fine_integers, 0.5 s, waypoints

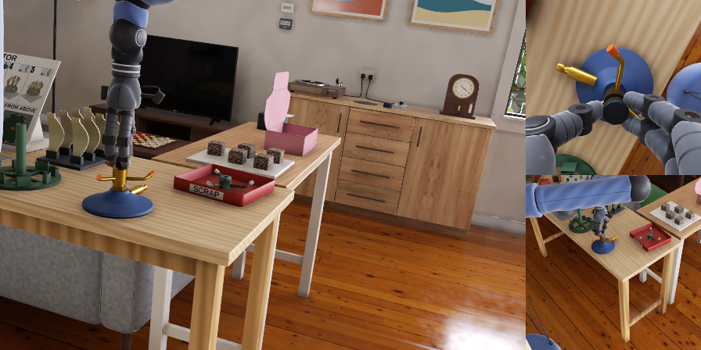R 425 -666 121, 0 0 -100, -75 66 0, 21, tips 0 -22 176, 15 21 178, -15 21 177. Base. Camera -625 -103 431, 70 -67 -26, -66 -74 12
42470,-66594,12087,-13019,28575,8,2074,0,-2208,17606,1517,2111,17771,-1517,2120,17716,0,0,0

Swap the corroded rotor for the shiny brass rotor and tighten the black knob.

42258,-66701,12113,1441,31367,28,581,0,-1277,17204,1517,1220,17480,-1517,1440,17502,0,-1,2
